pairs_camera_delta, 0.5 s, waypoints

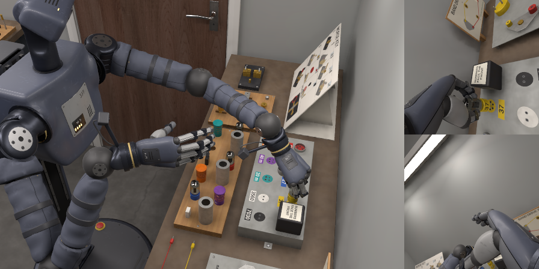R -29 -12 1039, 62 -41 66, 77 17 -62, 96, tips 15 -12 123, 21 106 124, 4 106 125, -13 107 122, -28 104 102. L 274 164 1314, 28 61 74, -45 -60 67, 22, tips 15 -27 124, 24 -64 125, 6 -65 125, -10 -43 56, -22 -42 51. Base. Camera 1072, 0 -74 -67

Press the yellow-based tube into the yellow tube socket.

R: position x=+0 y=+0 z=+1 | L: position x=+0 y=+12 z=+11 rotation rx=+0.0 ry=-0.2 rz=-0.2 grip=-14 thumb thumb_x=+3 thumb_y=-28 thumb_z=-10 index index_x=-2 index_y=+15 index_z=-5 middle middle_x=+0 middle_y=+12 middle_z=-5 ring ring_x=+0 ring_y=+0 ring_z=+0 little little_x=+0 little_y=+0 little_z=+0 | base forward=+0 left=+0 turn_left=+0.0
